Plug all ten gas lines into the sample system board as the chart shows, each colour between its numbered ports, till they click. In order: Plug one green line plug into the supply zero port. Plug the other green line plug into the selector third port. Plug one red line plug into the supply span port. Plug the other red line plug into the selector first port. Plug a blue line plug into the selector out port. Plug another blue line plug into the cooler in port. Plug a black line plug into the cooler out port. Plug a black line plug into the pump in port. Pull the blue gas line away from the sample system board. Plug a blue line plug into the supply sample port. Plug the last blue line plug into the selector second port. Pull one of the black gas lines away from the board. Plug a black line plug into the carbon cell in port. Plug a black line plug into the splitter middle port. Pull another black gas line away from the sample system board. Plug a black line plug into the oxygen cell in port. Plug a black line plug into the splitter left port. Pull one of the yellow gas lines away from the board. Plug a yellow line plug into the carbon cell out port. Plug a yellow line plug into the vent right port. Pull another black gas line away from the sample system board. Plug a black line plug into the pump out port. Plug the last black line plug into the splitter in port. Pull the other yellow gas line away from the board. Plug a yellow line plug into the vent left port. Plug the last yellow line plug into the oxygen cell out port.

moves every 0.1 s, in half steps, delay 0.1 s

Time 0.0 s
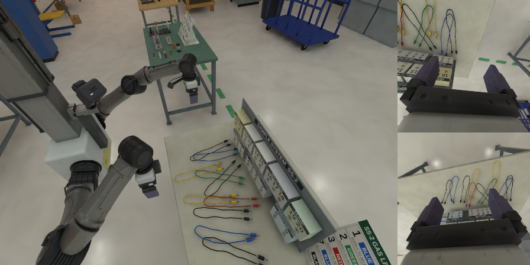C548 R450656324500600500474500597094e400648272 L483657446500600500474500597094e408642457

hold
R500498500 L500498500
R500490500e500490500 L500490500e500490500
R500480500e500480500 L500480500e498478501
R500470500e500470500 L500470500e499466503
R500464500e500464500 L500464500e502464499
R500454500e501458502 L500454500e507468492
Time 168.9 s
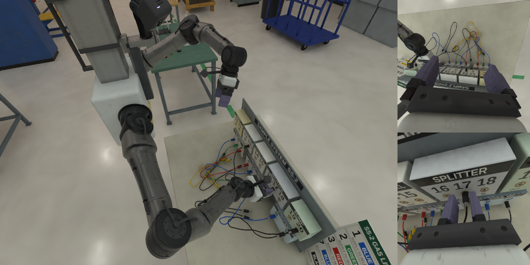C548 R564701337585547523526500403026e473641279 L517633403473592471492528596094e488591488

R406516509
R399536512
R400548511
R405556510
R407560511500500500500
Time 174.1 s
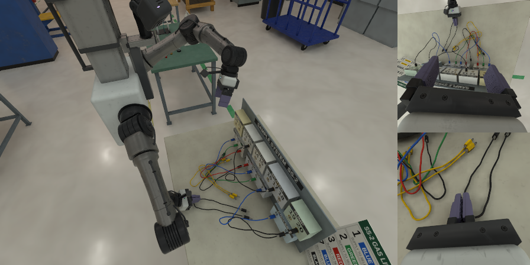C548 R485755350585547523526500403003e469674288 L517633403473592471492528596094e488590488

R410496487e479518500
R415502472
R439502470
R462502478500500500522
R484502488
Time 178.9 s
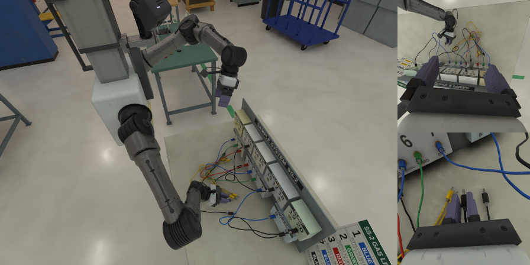C548 R524744345588547494493500400015e478667289 L517633403472592471492528596094e488590488

R490404563499488498500
R489414573499488498500
R487428590502486499500
R486444600502486499500e542530541
R486456605500488500500e550544556
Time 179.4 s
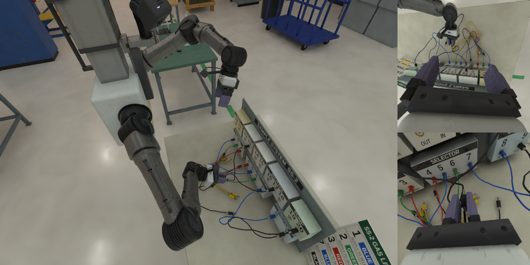C548 R521721363588547503504500400015e480663288 L517633403472592471492528596094e488591488

R489464598500488500500e549544562
R506468568500490500500
R530468529500492500500
R558470488500492500500
R578472460500490500500
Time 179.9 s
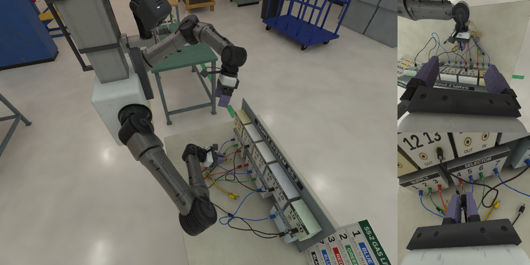C548 R522711383587547512514500401015e491669299 L517633404472592471492528596094e488591488

R584480445500488500500
R584486445502488499500
R583490448500488500500
R582492454500490500500
R565498472
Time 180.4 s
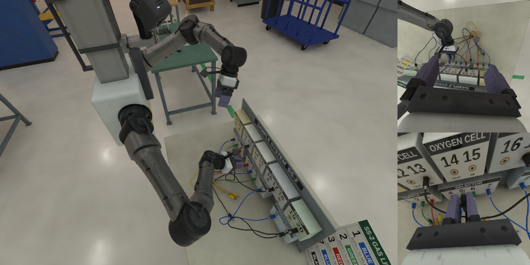C548 R543706371586547521524500403015e485653288 L516633404472592471492528596094e488591488

R543506491
R523506503
hold
hold
hold
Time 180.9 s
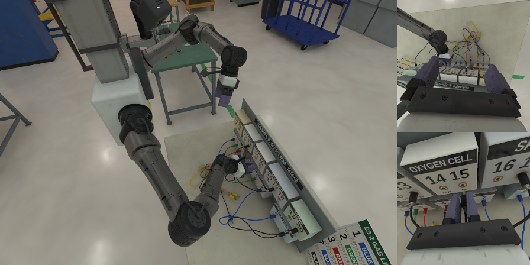C548 R554706367585547523526500403015e485652288 L517633404473592471492528596094e488591488

R513500506
R527500510
R531500510
R525500507
R521498504
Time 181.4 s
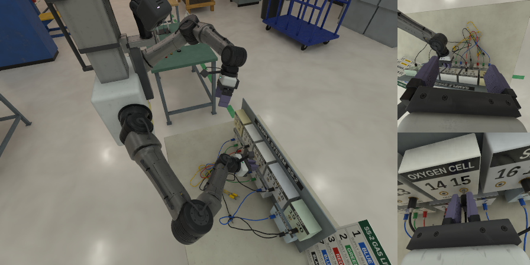C548 R558706369585547523526500403015e487653289 L517633404473592471492528596094e488591488

R526496506
R525494507
R529492507501500497500
R530490508
R525492507
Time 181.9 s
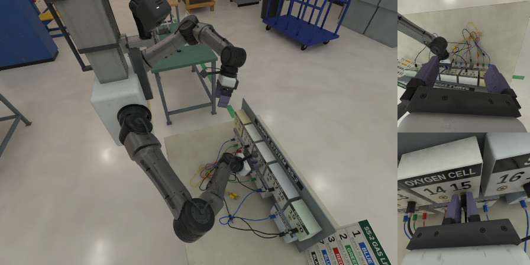C548 R561706369584549523526500403015e489653291 L516633403472591471492528596094e488591488

R515494503
R508496502e503496501
R507496501
hold
hold
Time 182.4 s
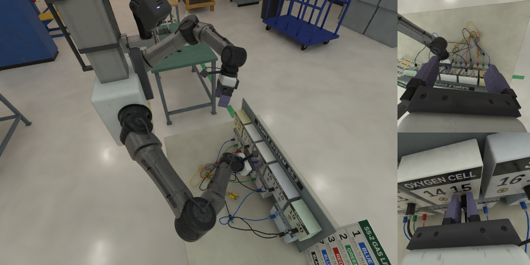C548 R561706369585548523526500403015e490652291 L516633403472592471492528596094e488591488

R504498502501500497510
R500500500501500497507
R498500501
hold
hold
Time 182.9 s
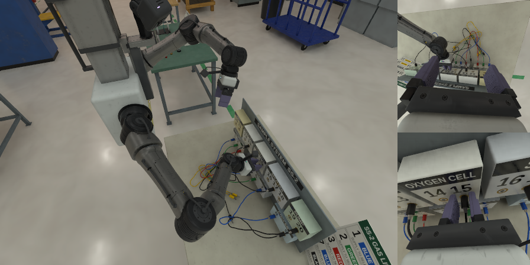C548 R561706369585547523526500403025e490652291 L517633404473592471492528596094e488591488

R499498498500500500506
R494486497
R483474494500502500500
R469470481500512500500
R458474466500524500500
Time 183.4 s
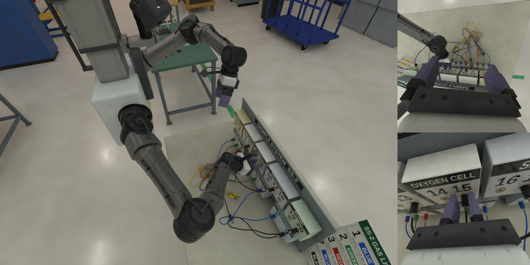C548 R559703369585547523526500403023e488651289 L517633404472592471492528596094e488591488

R452488456500532500500
R451500450500536500500
R450506448500538500500
R449508446500538500500
R448508445499538498500
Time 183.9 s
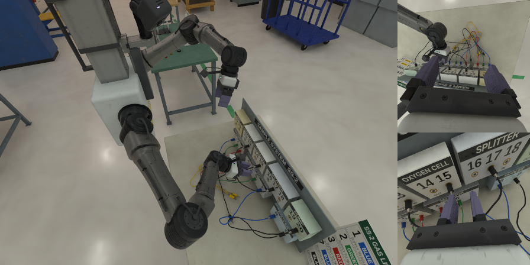C548 R546701358588547498498500400027e483650285 L517633403472592471492528596094e488591488

R448508445499538498500
R446508446500538500500
R447510447500538500500
R447512447500538500500
R447516447500538500500
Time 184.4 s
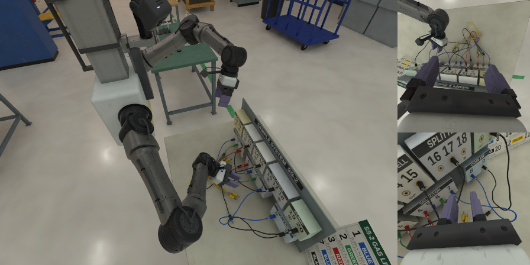C548 R532703344583547469465500406027e479651283 L517633403472592471492528596094e488591488

R449526451498538501500
R453540458498538501500
R462554469500538500500
R471558477500536500500e521538525
R480546486500528500500
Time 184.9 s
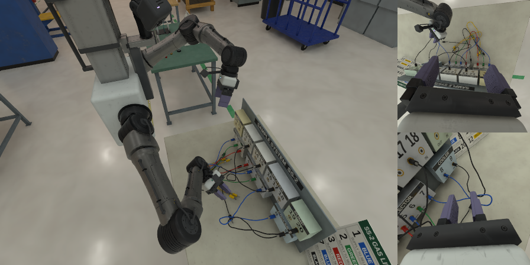C548 R519711332568547443436500423027e478656284 L517633403472592471492528596094e488591488

R490530494500518500500
R491526500501512502500e527504519
R493524499501510502500e552478526
R495520496500512500500e564468535
R494518494500512500500e560470537
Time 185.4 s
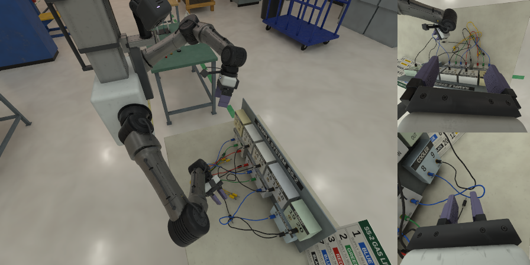C548 R515720331557547433424500435027e486658290 L516633404472592471492528596094e488590488

R491526492500516500500e551484540
R484546488498526501500e540510542
R480562489498534501500e526532538
R476568491500538500500e513544532
R481566490501534502500
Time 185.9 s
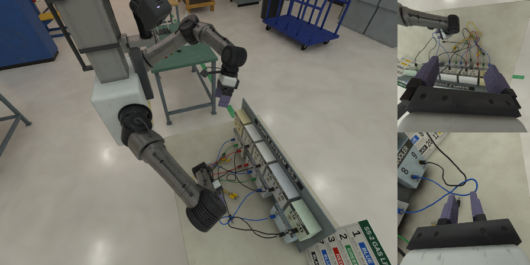C548 R512730328543546422412500452027e498658300 L517633403472592471492528596094e488590488

R489564493501526502500
R510552501500516500500
R546532515
R568518523
R568520523
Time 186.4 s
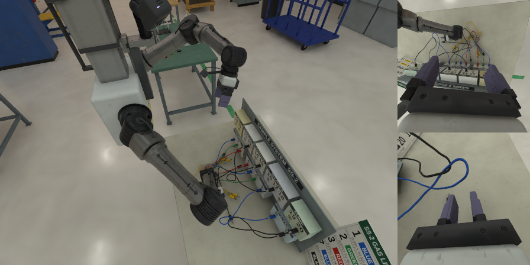C548 R514745328526546415404500470027e501667308 L516633403472592471492528596094e488590488

R548528516
R523534508
R505530502
hold
hold
